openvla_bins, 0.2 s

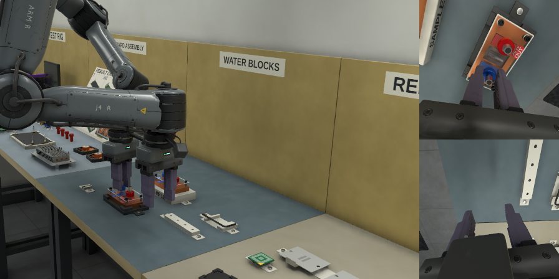R -113 130 1057, -3 97 25, 70 -16 70, 50. L -243 121 1302, -3 97 24, -59 18 -79, 20. Base. Camera 505, 3 -97 -25

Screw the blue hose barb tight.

128 128 128 128 128 128 137 128 128 128 125 208 148 1 128 128 128
